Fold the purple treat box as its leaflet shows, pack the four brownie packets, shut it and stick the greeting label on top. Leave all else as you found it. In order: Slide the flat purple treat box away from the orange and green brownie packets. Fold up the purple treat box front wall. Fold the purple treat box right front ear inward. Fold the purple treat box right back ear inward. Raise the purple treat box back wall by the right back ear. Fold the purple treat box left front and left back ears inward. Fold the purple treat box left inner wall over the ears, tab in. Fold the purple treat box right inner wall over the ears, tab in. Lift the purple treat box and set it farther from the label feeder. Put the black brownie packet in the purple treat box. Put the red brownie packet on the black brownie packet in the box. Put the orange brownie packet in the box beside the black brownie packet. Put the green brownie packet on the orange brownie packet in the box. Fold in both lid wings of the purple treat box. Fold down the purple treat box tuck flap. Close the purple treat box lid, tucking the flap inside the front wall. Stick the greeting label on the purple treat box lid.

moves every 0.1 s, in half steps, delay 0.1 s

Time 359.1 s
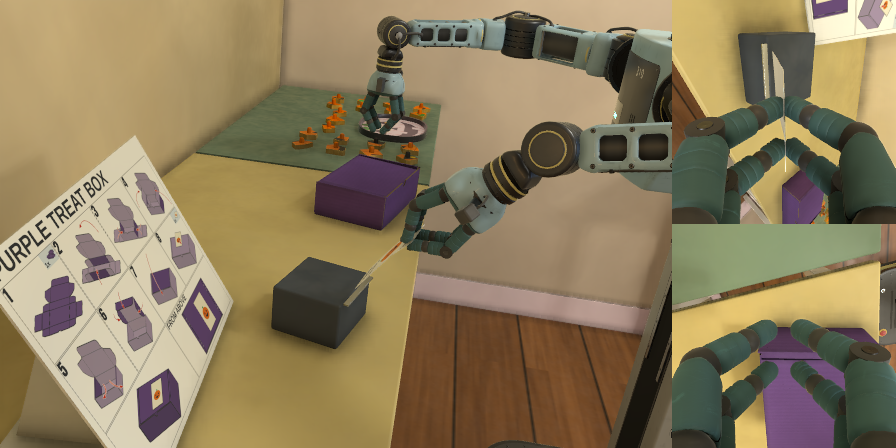C524 R536609636498600501592503460009t519488631i519513631m481513631r481487631e614550643 L536598455436571530436429530000t519505630i519494629m481496630r481507630e638539405

L502498578
R503500502500502500500 L502500626
L501500656
L501496666i500515492m500516491r500479487
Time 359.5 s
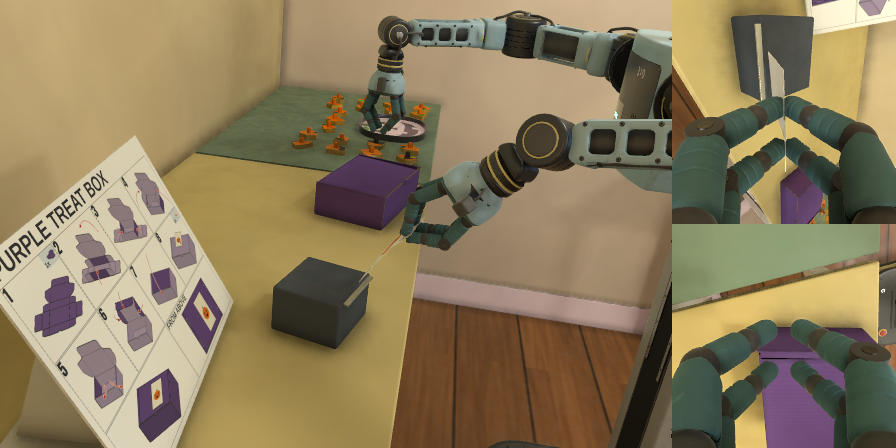C524 R536608636497600501592503460009t519488631i519513631m481513631r481487631e614550643 L536598464436571530435430530000t519505630i519494629m481496630r481507630e633543404

L502494669
R503498500 L502494669e348602561
L503496671e345594584
L503498671
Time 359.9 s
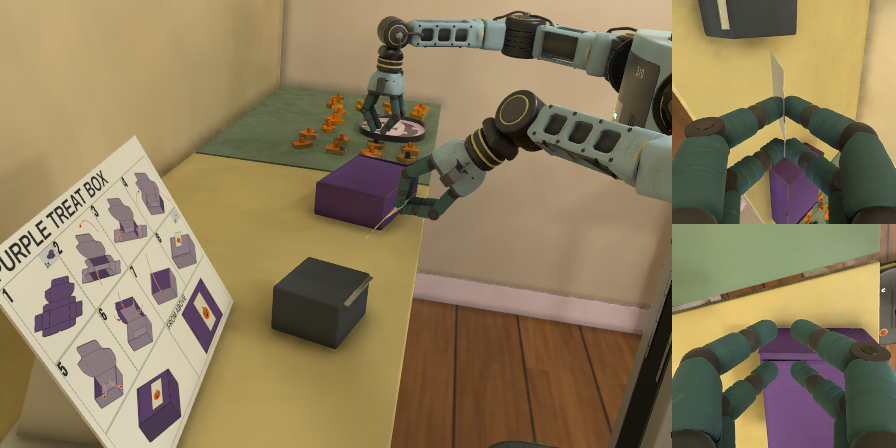C524 R536609637498600501591503459009t519488631i519513631m481513631r481487631e614550643 L536598490436571530435430530000t519505630i519494629m481495630r481506630e612557409

L505498672
L505496672
L506496670
L506496670502498501500
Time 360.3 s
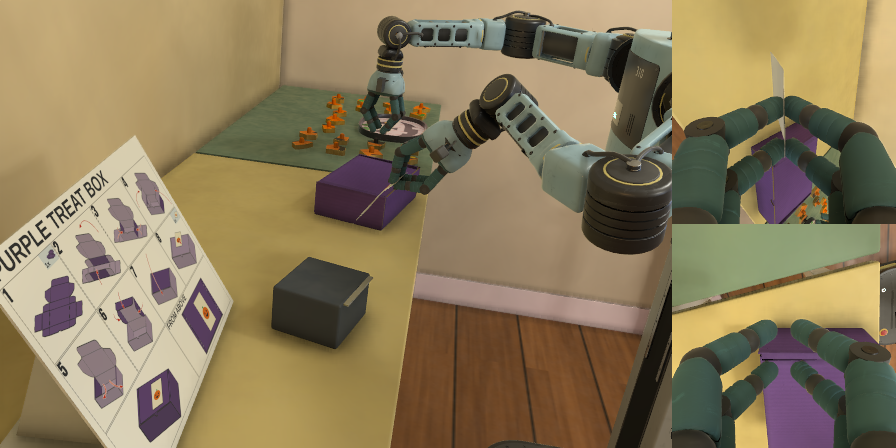C524 R536609637498600501591503459009t519488631i519513631m481513631r481487631e614550643 L536598517436571529435430530000t519505630i519494629m481495630r481506630e589570427

L506498670e423520669
Re495496496 L506498670
L506498670
L504498669
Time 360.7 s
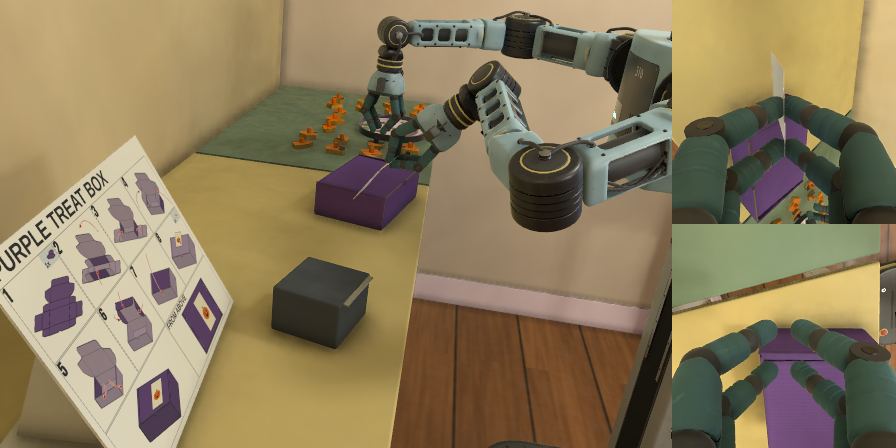C524 R536609637498600501591503459009t519488631i519513631m481513631r481487631e614550643 L536597544436571529435429528000t519505630i519494629m481495630r481506630e575575454

L507498669e488480664
L506498667e499464660
L506498667e510442658
L504508656e522436647
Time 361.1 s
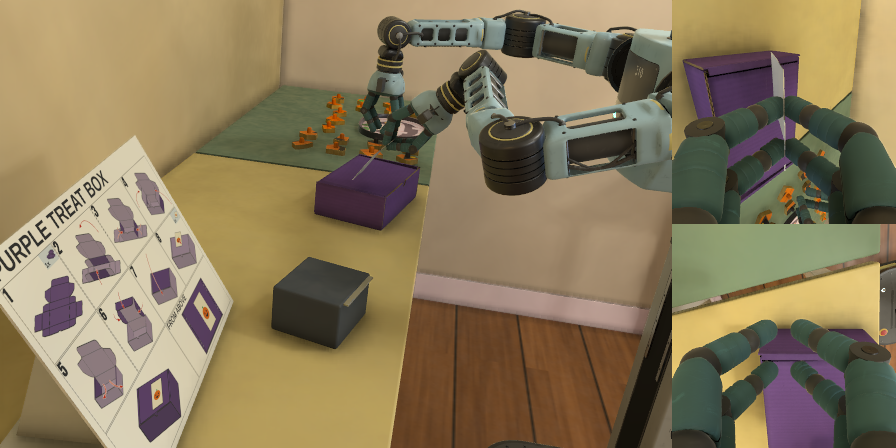C524 R536609637498600501591503459009t519488631i519513631m481513631r481487631e614549643 L537597571435571528435430529000t519505630i519494629m481495630r481506630e572572480

L503524638e533444636
L506544599502502501500
L512562553
R494502475 L518574516
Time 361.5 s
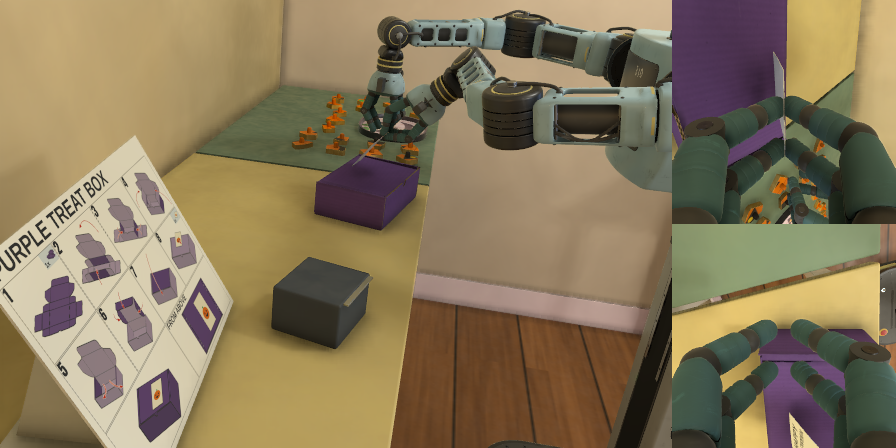C524 R536609637498600501591503459009t519488631i519513631m481513631r481487631e614549643 L537600595435571528435430529000t519505630i519494629m481495630r481506630e576564502

R481510437 L522578495e504520501
R467518403 L520574488e502518497
R460524382 L517568488e502514497
R458526375 L513554490
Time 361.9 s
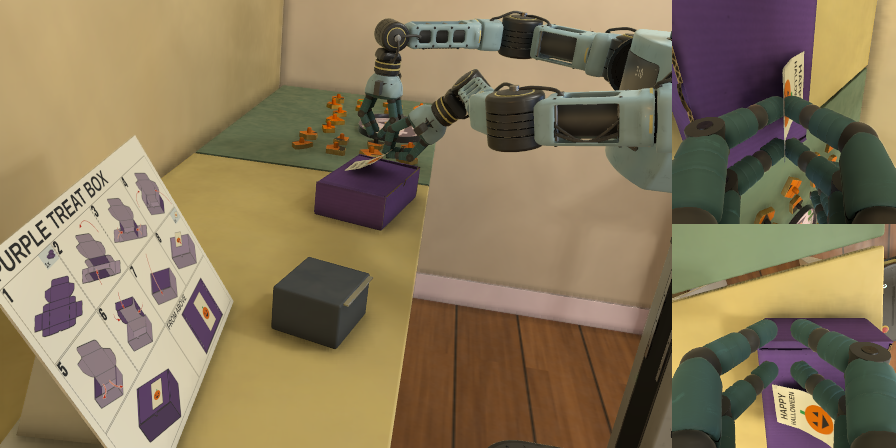C524 R534610630498600501591503459009t519488631i519513631m481513631r481487631e611550641 L540612597435570529436429529000t519505630i519494629m481495630r481506630e578567504

R459528374
R465532386
R474544411
R486548440
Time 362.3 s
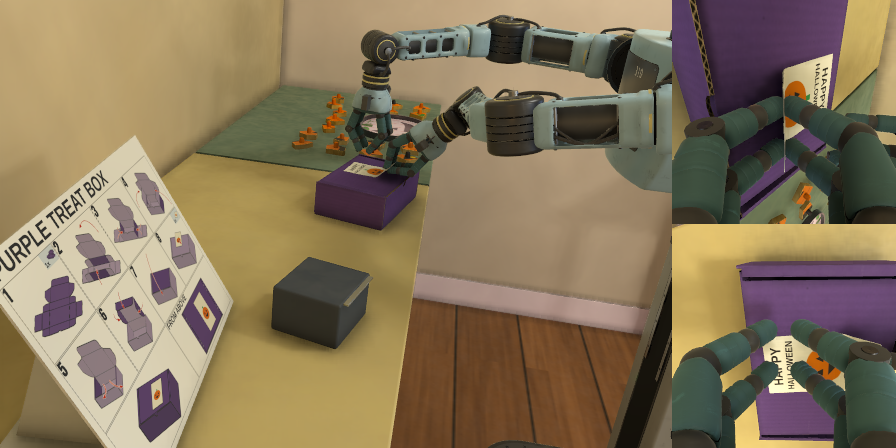C524 R526615611498600501591502459009t519488631i519513631m481513631r481487631e601552631 L541619596435570529436429529000t519505630i519494629m481495630r481506630e578569504

R495544468 L504498498
R501532486
hold
hold
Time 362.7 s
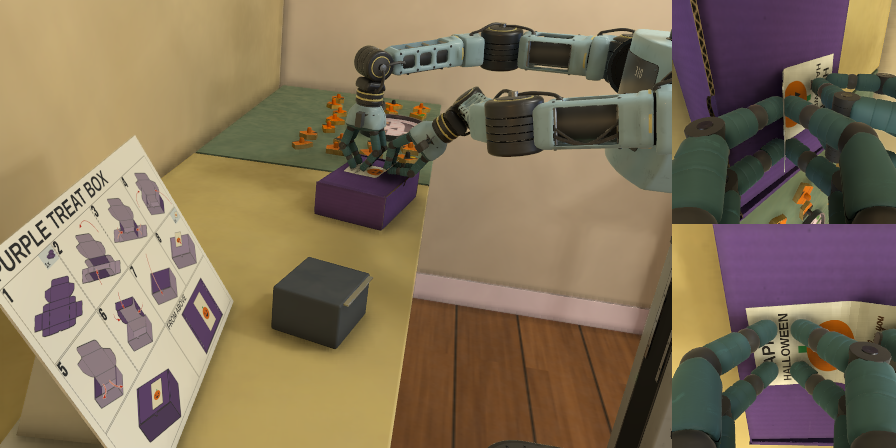C524 R524621604498600501591502459009t519488631i519513631m481513631r481488631e598555626 L541619596435571529436429529000t519505630i519494629m481495630r481506630e578569504

Li500514493m500516492r500478487
hold
hold
Rr500501500 Lt500494497i500507496m500508496r500489494
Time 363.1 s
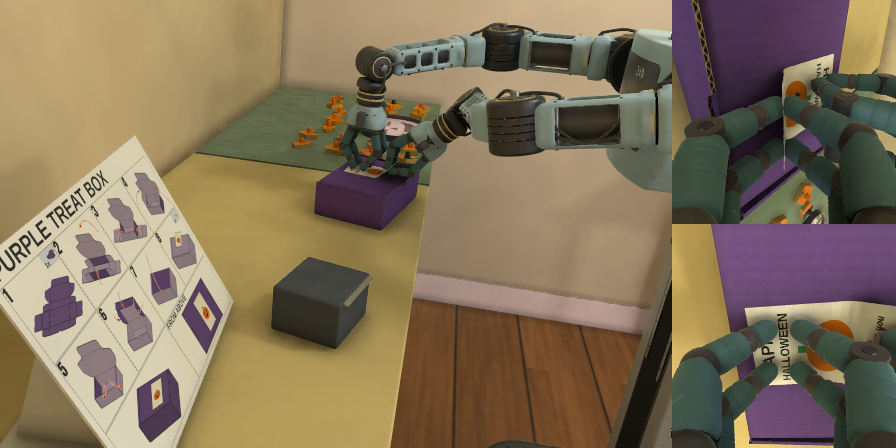C524 R524621604497600501591503459008t519488631i519512631m481512631r481487631e598555626 L542619596435570529436429529000t519505630i519494629m481495630r481506630e578569504

L505496497t500501500i500501500m500501500r500501500
L505494497t500502500i500498500m500498500r500502500
L508492496t500504500i500496500m500496500r500504500
L512488494t500508500i500492500m500491499r500508500
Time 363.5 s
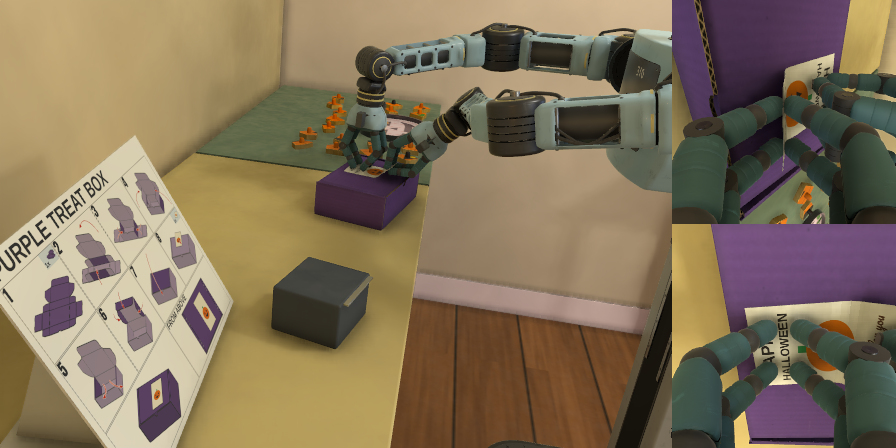C524 R524621604497600501591503459008t519488631i519512631m481512631r481487631e598555626 L542619596435571529436429529000t519507630i519493630m481494631r481508630e578569504

L517486491t500508501i500491501m500491500
L526482487m500492499r500506501
Rm500500501 L532480485
L537480486m500497498
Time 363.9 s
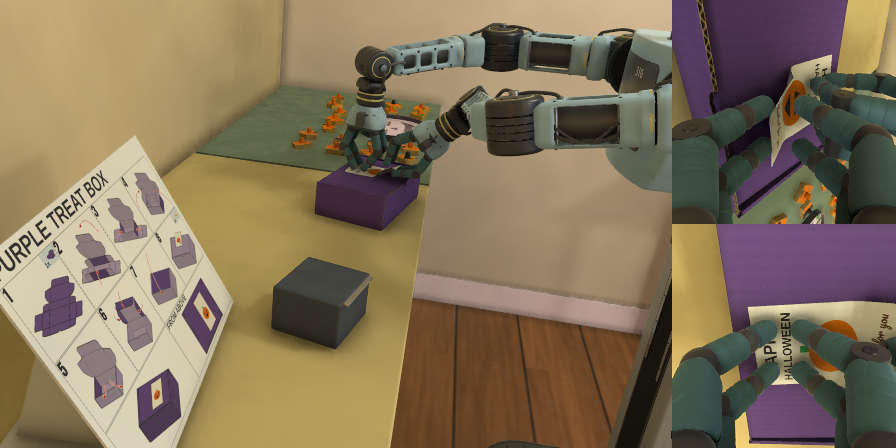C524 R524621603498600500591502459009t519488631i519513631m481514631r481489631e598555626 L543618595435570528436429529015t519515631i519484630m481483632r481515630e578568503

Ri500495499m500498501 L538480487
Ri500491498m500497500r500499500 L533484490t500501500m500501497
Ri500486497m500497500 Lm500503498
Ri500486497 Li500501500m500503500
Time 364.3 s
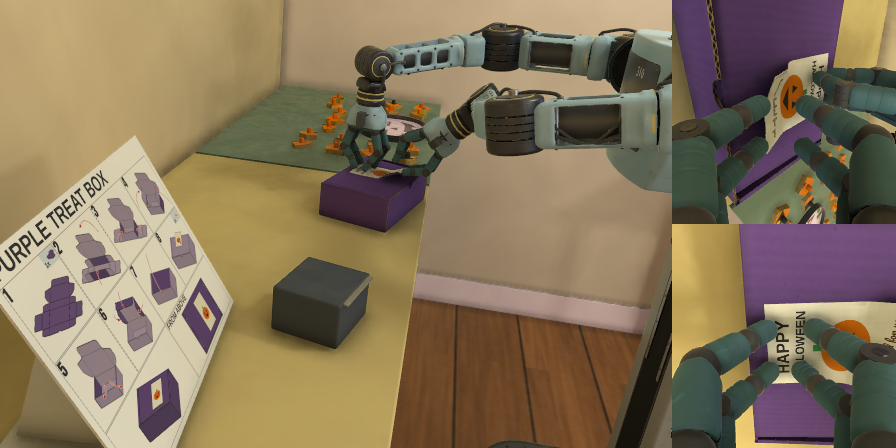C524 R525621603499600501591501459017t519488631i519521633m481513632r481488631e598555626 L548615593435570529436429529017t519516631i519483631m481480631r481516631e577568502

Ri500485497m500499500
Ri500484496
Ri500482495
Ri500481495
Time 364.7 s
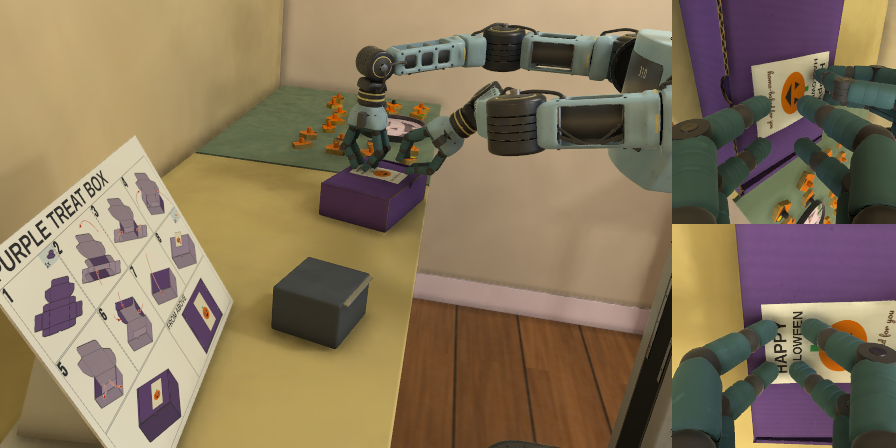C524 R525621603499600501591501459016t519488631i519520633m481512631r481488631e598555625 L549615592435570529436429529017t519517631i519483631m481483631r481516631e577568501

Ri500480494
Ri500484495m500502500 L497502500
Rm500503501r500500501 L496502499
hold
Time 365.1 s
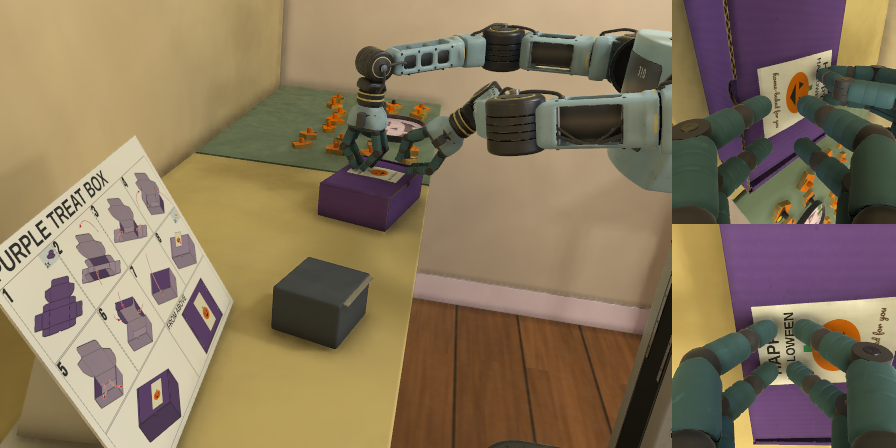C524 R525621603498600501591502459010t519488631i519514631m481510631r481488631e598556625 L549615593435570529436429529017t519517631i519483631m481483631r481516631e577568501

Ri500489497m500503501
Ri500506502
Ri500510503r500498501
Rr500497501
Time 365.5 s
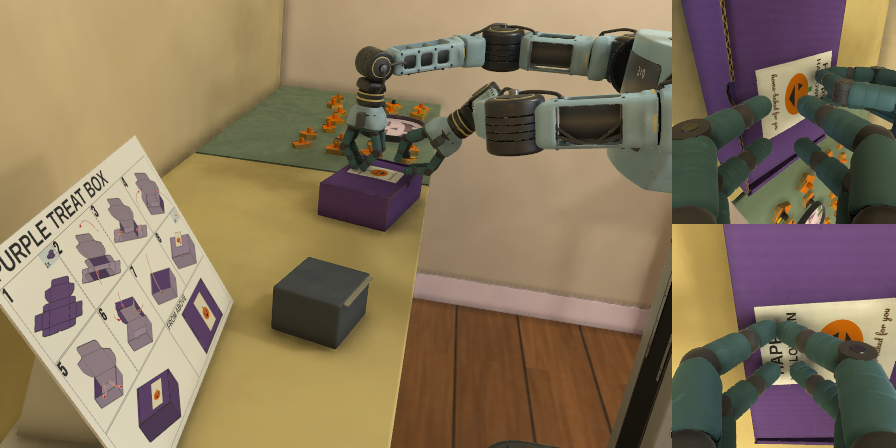C524 R525622603498600500591502459000t519488631i519503629m481512631r481490631e598556626 L548615593435571529436429529017t519517631i519483631m481483631r481516631e577568501

R502506501t500490500i500514501m500511501r500488501 L501494483498500496500
R502498501t500488501m500512501r500485501 L505482445494500485500
R508486499t500488501i500511501m500514501r500484501 L501470409490500474500
R526476490t500492501i500508501m500512501r500487501 L482462384486500466500
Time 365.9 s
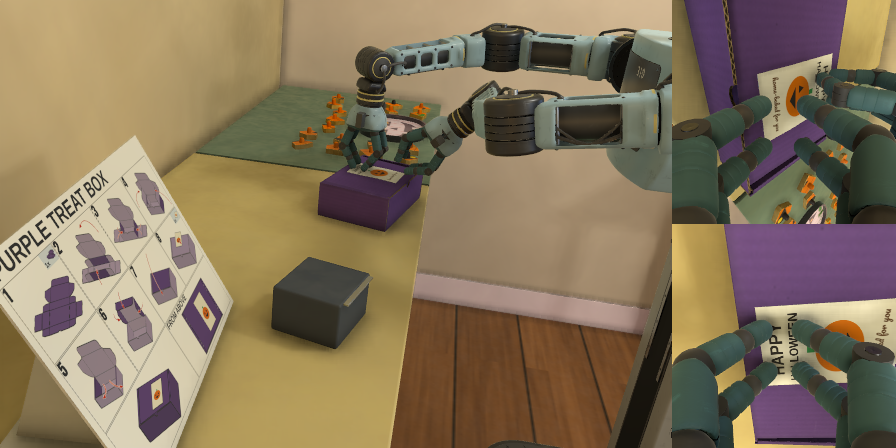C524 R524622603497600501591503459018t519482631i519516630m481516631r481484631e598555626 L549615590437572528434431530017t519517631i519483631m481483631r481516631e575567499

R547470479t500497500i500503500m500505500r500498500 L461462375483500464500
R570476466t500502500i500501500m500498500r500504500e529478544 L443462376481500462500
R578490465t500504500i500499500m500495500 L432464380483500461500
R569508470 L425466382483500461500
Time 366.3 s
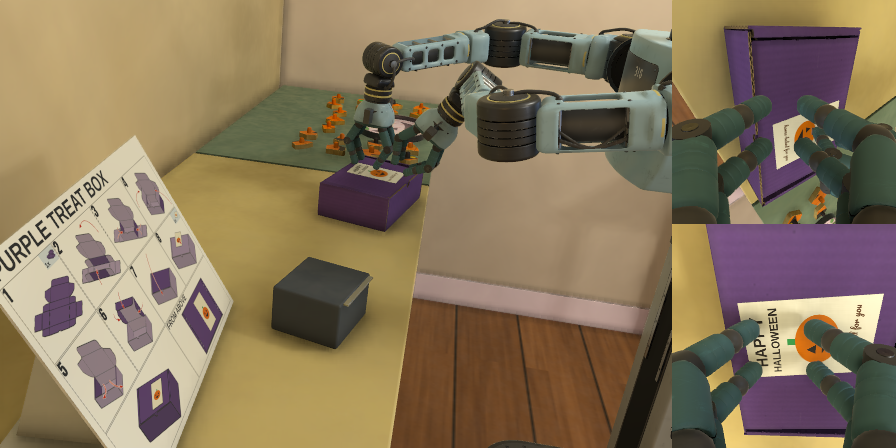C524 R530618601497600501591503459031t519475631i519522631m481525631r481475631e601553631 L544610572451585522423447535017t519517631i519483631m481483631r481516631e570564484

R550520478 L422468382483500461500
R528528487 L422468382483500461500
R513528493 L432472396484500465500
R507520495 L456480430
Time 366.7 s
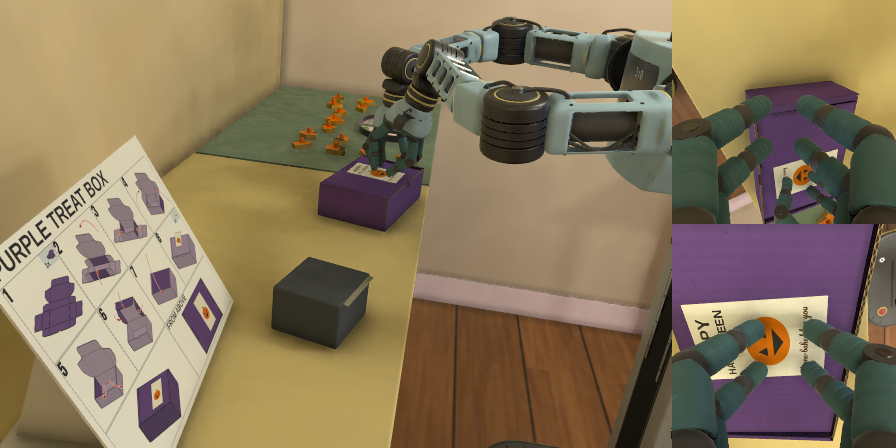C524 R538620597497600501591503459026t519479632i519521631m481521631r481479631e605552635 L532605554471595513414468539017t519517631i519483631m481483631r481516631e569560473

R504512498 L480488464494500488500
hold
R503504500t500501500
R503492500
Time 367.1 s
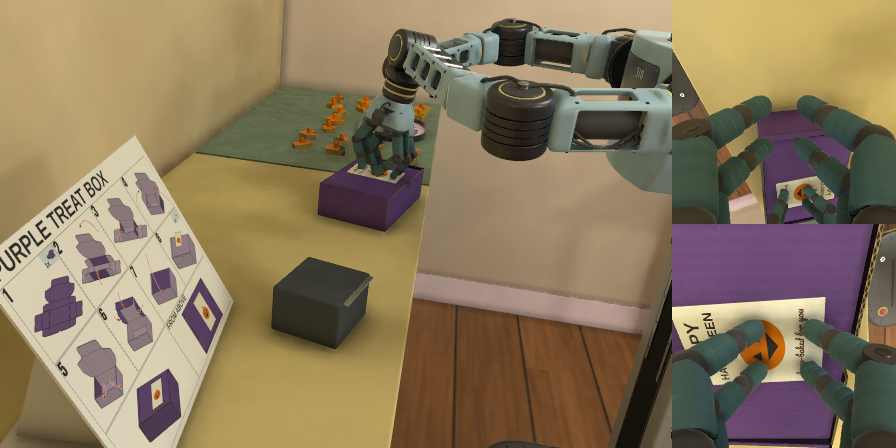C524 R539622597497600501591503459027t519478631i519521631m481520631r481479631e605553635 L527602545481598509411479540017t519517631i519483631m481483631r481516631e568558471

R508472506
R517442524t500501499r500501499 L501500498
R533424549r500501500
R552428582
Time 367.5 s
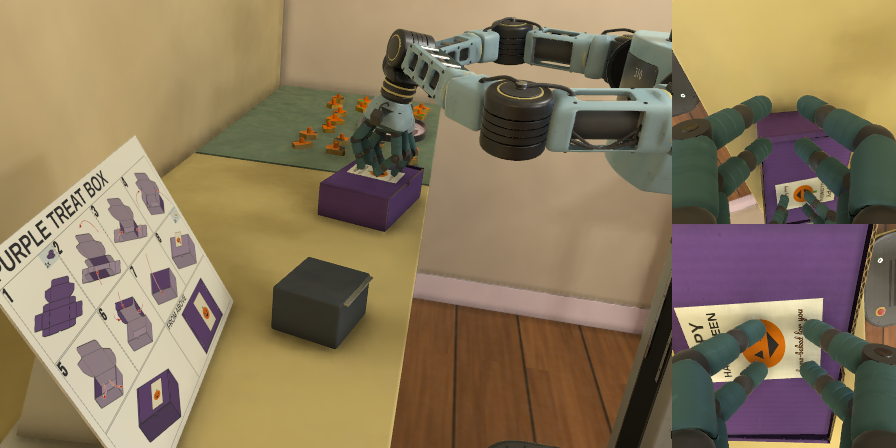C524 R539619598497600501591503459025t519479631i519521631m481521631r481479631e606552636 L526603545481598508411480540017t519517631i519483631m481483631r481516631e568558471

R570442609
R578452628t500500501
R581456633
R583458634
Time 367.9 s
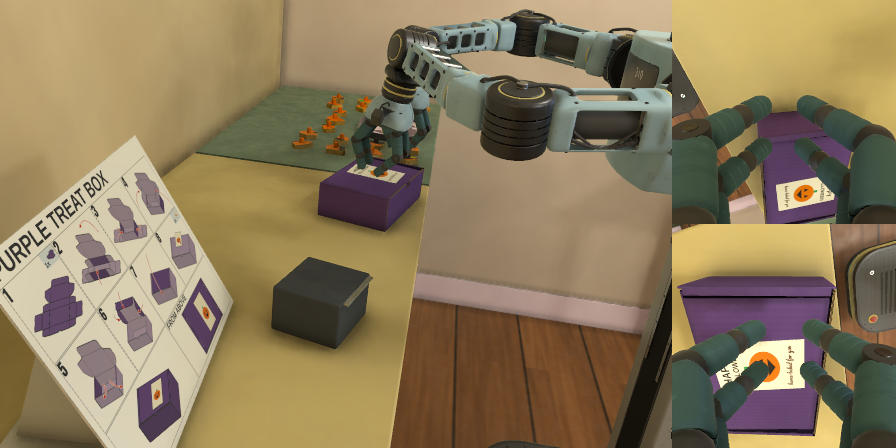C524 R549609613497600501591503459025t519479631i519521631m481521631r481480631e619549647 L526602545481598508411479540017t519517631i519483631m481483631r481516631e568558471

R575464618
R552474579
hold
hold
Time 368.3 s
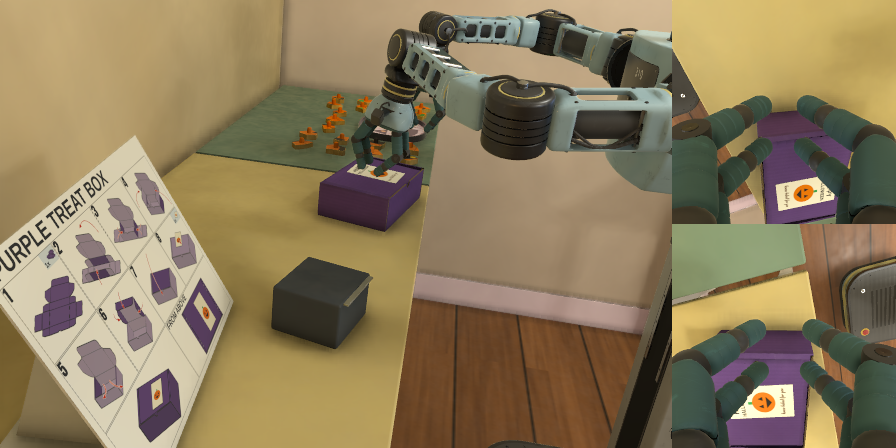C524 R560603632497600501591503459025t519480631i519521631m481521631r481480631e635549654 L527602545481598508411479540017t519517631i519483631m481483631r481516631e568558471

hold
hold
hold
hold
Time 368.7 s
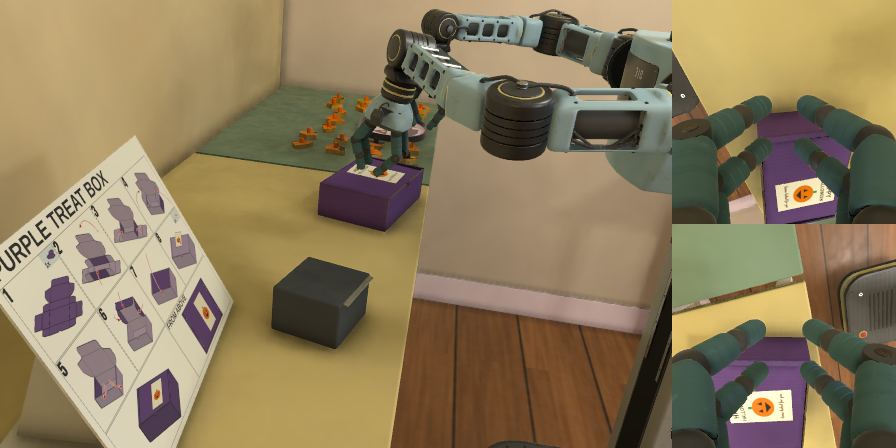C524 R561602634498600501591503459025t519480631i519521631m481521631r481480631e636549655 L526603545481598508411479540017t519517631i519483631m481483631r481516631e568558471

L504498498
R502498494 L505496497
L507496495
hold
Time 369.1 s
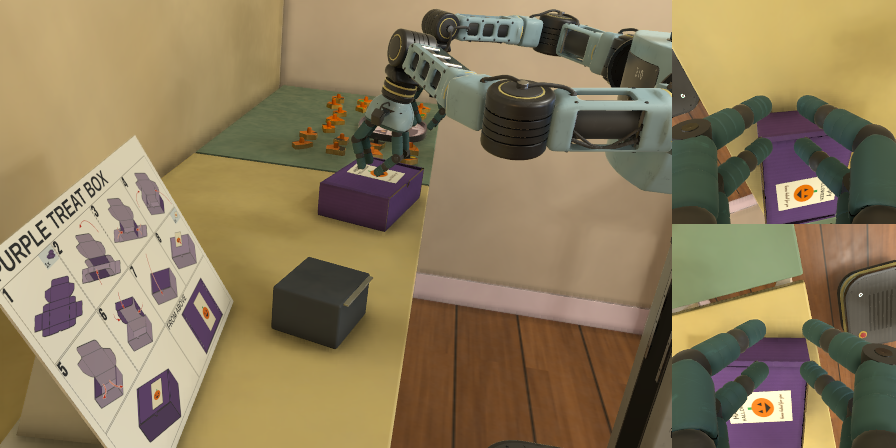C524 R561602634498600501591503459025t519480631i519521631m481521631r481480631e636549655 L527602545481598508411479540017t519517631i519483631m481483631r481516631e568558471

hold
hold
hold
hold
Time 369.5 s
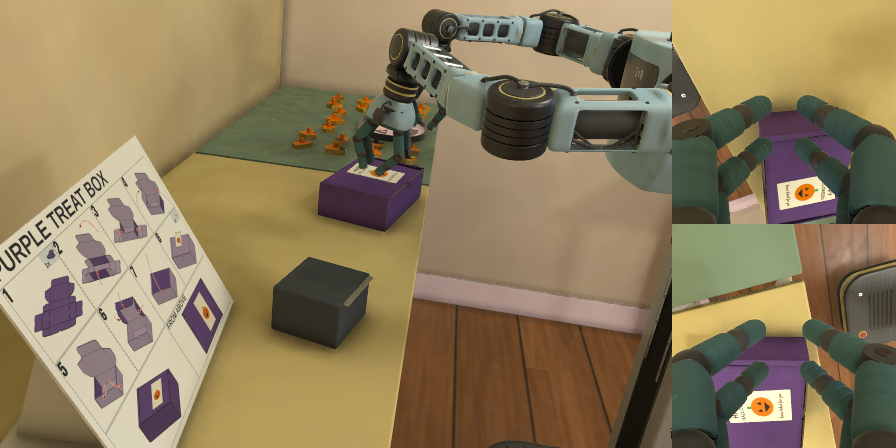C524 R561602633498600501591503459025t519480631i519521631m481521631r481480631e636549655 L527602545481598508411479540017t519517631i519483631m481483631r481516631e568558470

hold
hold
hold
hold
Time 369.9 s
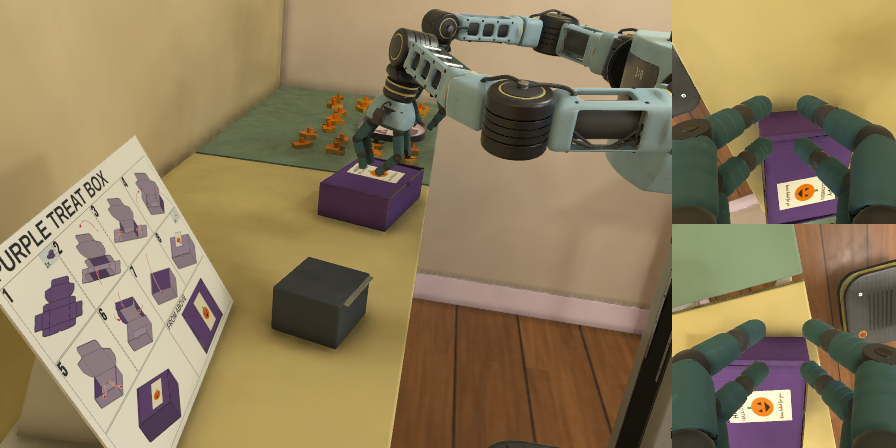C524 R561602633498600501591503459025t519480631i519521631m481521631r481480631e636549655 L527602545481598508411479540017t519517631i519483631m481483631r481516631e568558470

hold
hold
hold
hold
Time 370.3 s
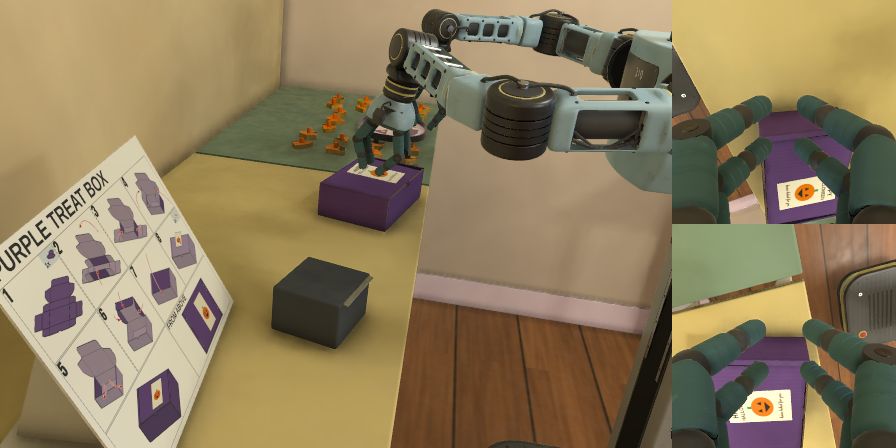C524 R561602633498600501591503459025t519480631i519521631m481521631r481480631e636549655 L527602545481598508411479540017t519517631i519483631m481483631r481516631e568558470

done
